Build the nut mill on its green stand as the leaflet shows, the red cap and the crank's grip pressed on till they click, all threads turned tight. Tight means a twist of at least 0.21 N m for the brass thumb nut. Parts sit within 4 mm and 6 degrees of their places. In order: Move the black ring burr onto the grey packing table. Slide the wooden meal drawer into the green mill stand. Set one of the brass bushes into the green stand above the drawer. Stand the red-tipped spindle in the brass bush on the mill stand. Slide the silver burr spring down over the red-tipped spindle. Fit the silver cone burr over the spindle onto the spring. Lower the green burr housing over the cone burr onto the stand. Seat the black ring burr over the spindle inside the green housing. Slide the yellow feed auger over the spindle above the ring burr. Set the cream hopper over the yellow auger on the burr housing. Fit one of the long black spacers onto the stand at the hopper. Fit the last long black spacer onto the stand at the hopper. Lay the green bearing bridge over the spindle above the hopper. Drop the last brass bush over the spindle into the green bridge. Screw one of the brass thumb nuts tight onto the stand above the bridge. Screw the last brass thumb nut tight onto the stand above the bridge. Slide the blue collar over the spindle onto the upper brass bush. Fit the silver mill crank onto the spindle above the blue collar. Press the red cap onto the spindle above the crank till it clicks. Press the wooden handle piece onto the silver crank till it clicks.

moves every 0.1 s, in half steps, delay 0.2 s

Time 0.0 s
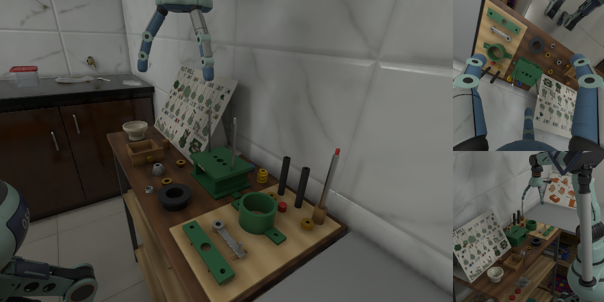C528 R481516366500600500445500583142t500418647i571541647m429541647e397435352

hold
B500498500
B500492500
B501484500
B501477500
B501472500
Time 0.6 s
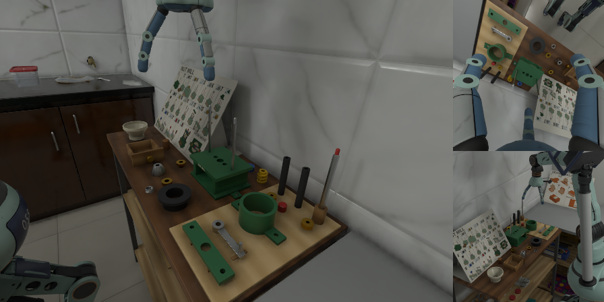C528 R483516364500600499445500583142t500418647i571541647m429541647e399435350

B502469500
B502468500
B501469500
B501472500
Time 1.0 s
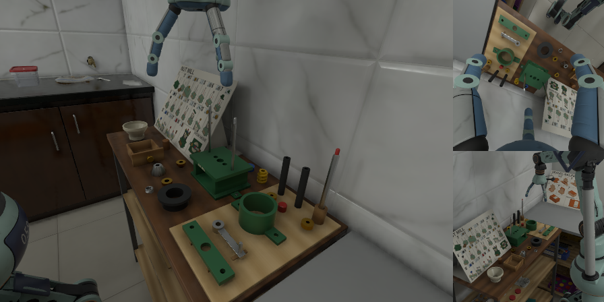C528 R491516353500600500445500583142t500418647i571541647m429541647e407435339

B501478500
B501484500
B501491500
hold
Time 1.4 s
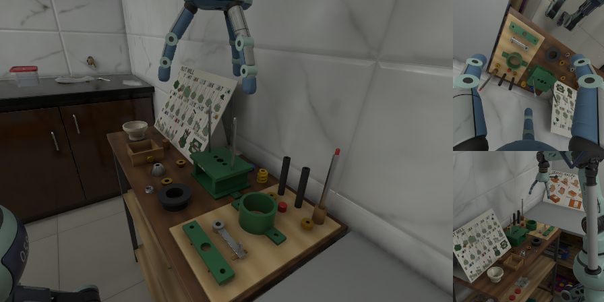C528 R497516345500600500445500583142t500418647i571541647m429541647e413435331

hold
hold
hold
hold
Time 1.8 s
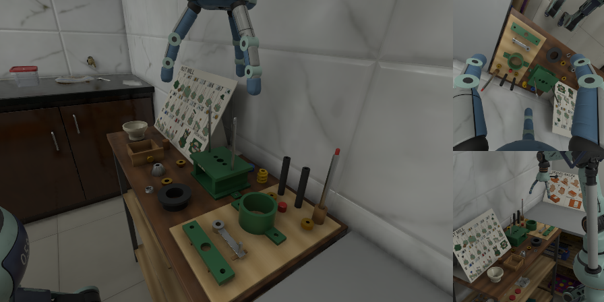C528 R497516345500600500445500583142t500418647i571541647m429541647e414435331

hold
hold
R500502500
R500512500e500510500
R500528500e500528500
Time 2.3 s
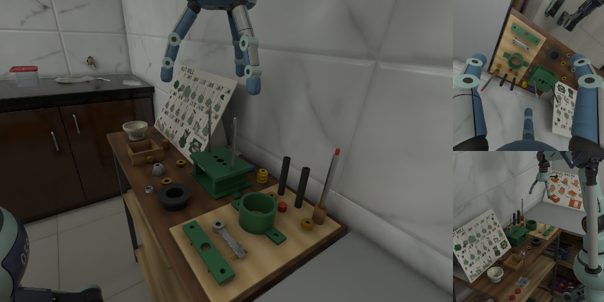C528 R497516345500600500445500583142t500418647i571541647m429541647e414435331

R498540500e500542500
R498546500e500546500
R500548500e502544500
R502544500e502542502
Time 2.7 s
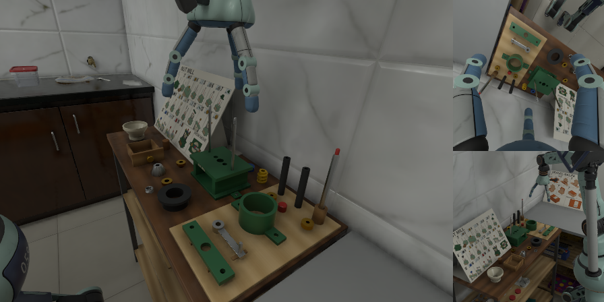C528 R497524344500600500445500583142t500418647i571541647m429541647e414443331

R502532500e498540502
Re498524500
hold
R500500500
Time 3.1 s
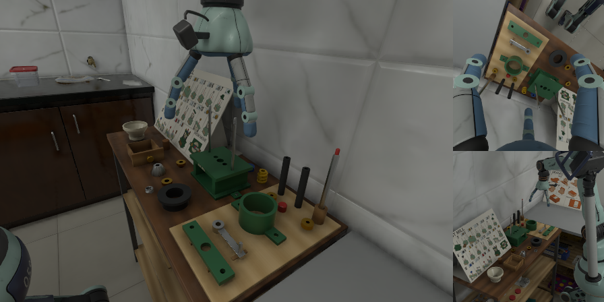C528 R497531345500600500445500583142t500418647i571541647m429541647e414451331

hold
hold
R493514507500504500500t500504500i496498500m504498500
R483530515500510500500t500512500i490494500m510494500
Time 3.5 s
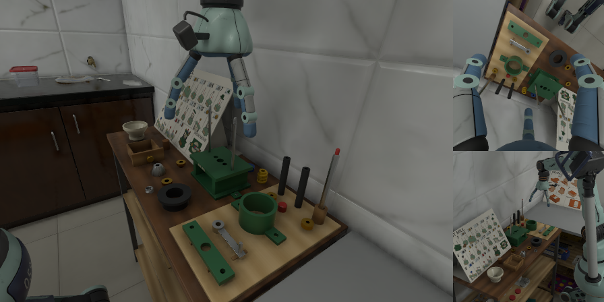C528 R497531345500600500445500583142t500418647i571541647m429541647e414450331

R471548525500516500500t500512500i490494500m510494500
R459564533500522500500t500509499i491495499m509495499
R452576539500526500500t500506500i491495500m509495500
R451582541500526500500t500505500i490495500m510495500
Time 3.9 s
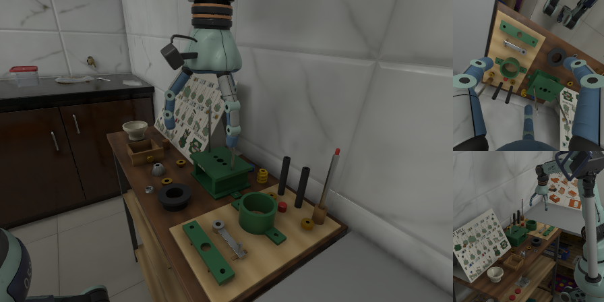C528 R491541350500600500455500589121t500431647i559534647m441534647e411450332

R449584543502528500500t500506500i496498500m504498500
R449586543502528500500t500507500i496498500m504498500
R449586543500528500500t500501500i499499500m501499500
R449582541500526500500t500509501i481489499m519489499
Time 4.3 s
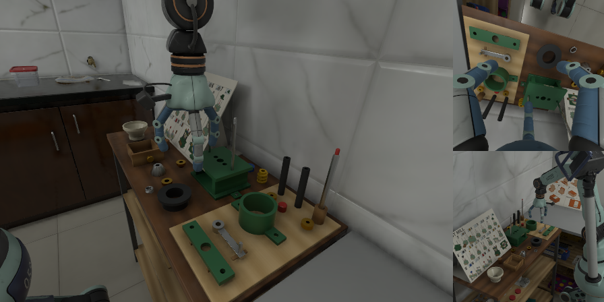C528 R480559359500600500474500597105t500439647i551530647m448530647e412450334

R456580536502524500500t500502500i499499500m501499500
R466574530502520500500t500507500i493496500m507496500
R480558517500512500500t500499499i508504500m492504500
R493536505
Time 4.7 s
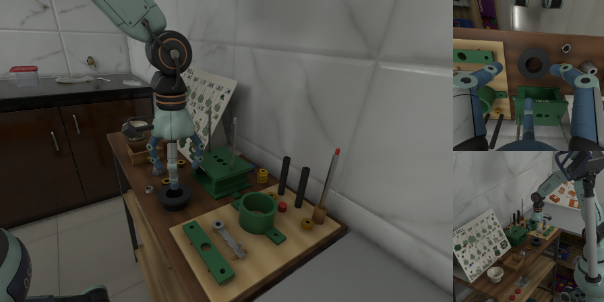C528 R471577367500600500492500600089t500444647i544526647m456526647e417453338

R498518500
R500506500
hold
hold
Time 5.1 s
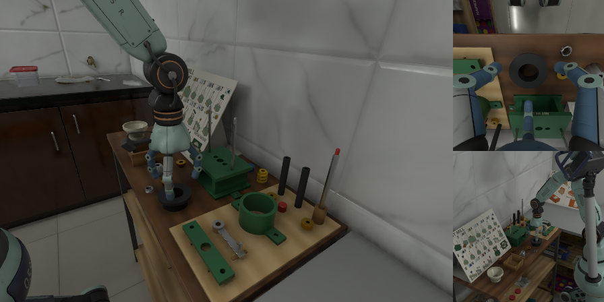C528 R470582368500600499494501600098t500443646i549528647m451528647e419454340

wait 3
R500516500
R502534500
R502540500502500500500
R500534498t500506500i496498500m504498500
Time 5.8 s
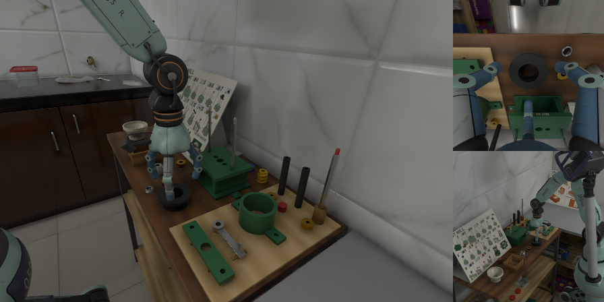C528 R470584368500600500493500600098t500443646i549528647m451528647e422456342

R500520498
Rt500505500i496498500m504498500
Rt500503500i496498500m504498500
Rt500504500i496498500m504498500
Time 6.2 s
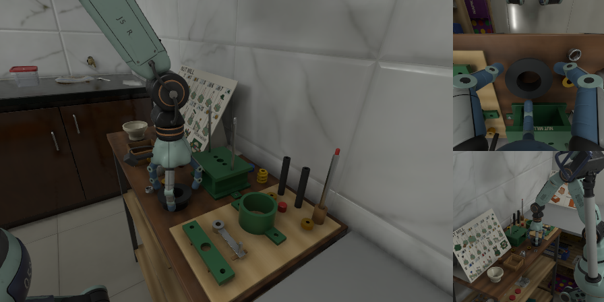C528 R470590368500600500493500600090t500448646i546527647m454527647e425458343

Rt500504500i496498500m504498500
Rt500505500i496498500m504498500
Rt500500501i500500499m504498500
Rt500501500i499499500m501499500
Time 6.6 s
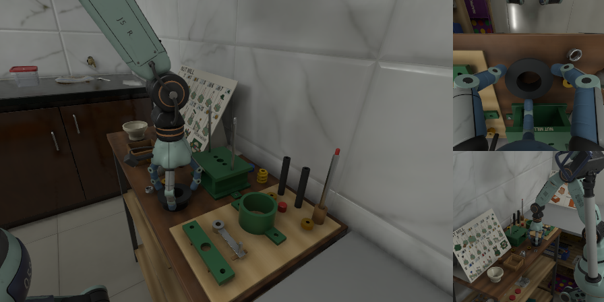C528 R470590368500600500493500600081t500452646i543525647m458524647e425458343

Rt500507499i491495499m508495499
Rt500514498i483490498m516491497
Rt500517497i478487495m521488495
Ri479488495
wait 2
R500482498
R503464493
R520454471
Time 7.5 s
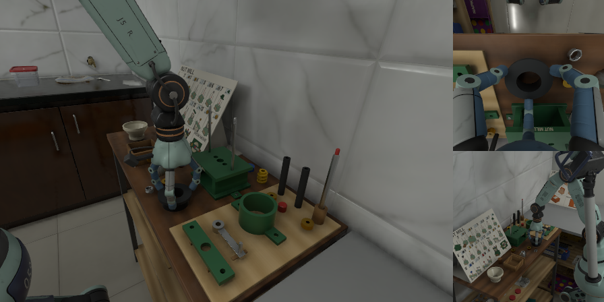C528 R470589368500600500493500600078t500454647i541524647m460523647e424457342

R537452448
R548454430
R554456419
R558466411
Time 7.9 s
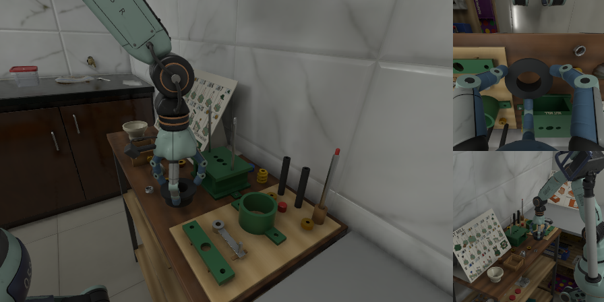C528 R477579358500600501494499600078t500454647i541524647m460523647e420454337

R560476410
R563488408
R563496408
R563498406
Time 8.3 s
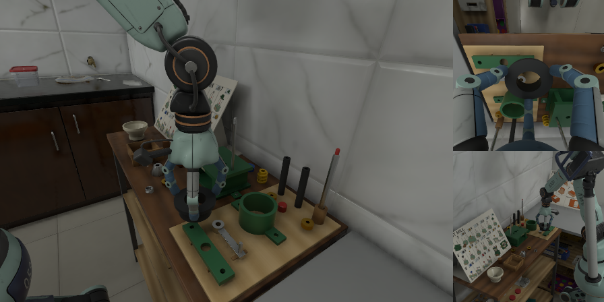C528 R490574338499600501493499600078t500454647i541524647m460523647e424455332

R563500406
R562504410
R563510408
R560522412498500498500
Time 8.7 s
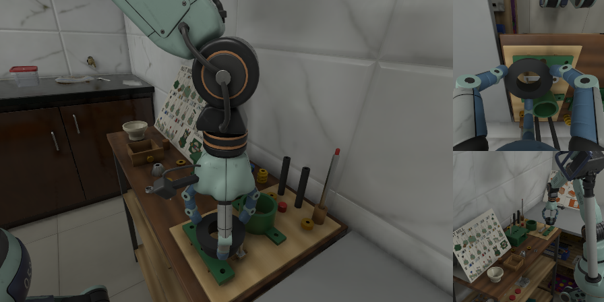C528 R503574318499600501493499600078t500454647i541524647m460523647e434460325

R557532415
R549538428
R537542444i481488496m519487495
R520540469
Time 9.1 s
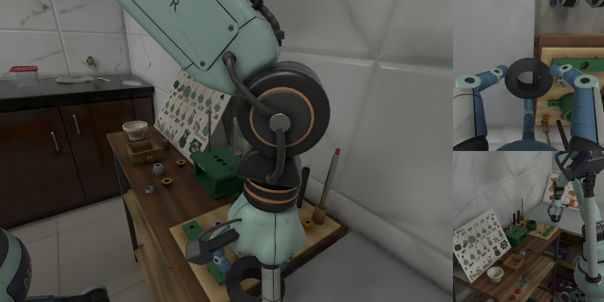C528 R515581299499600501493499600078t500454647i541524647m460523647e446469317

R508532489
R502516500
R500506502
hold
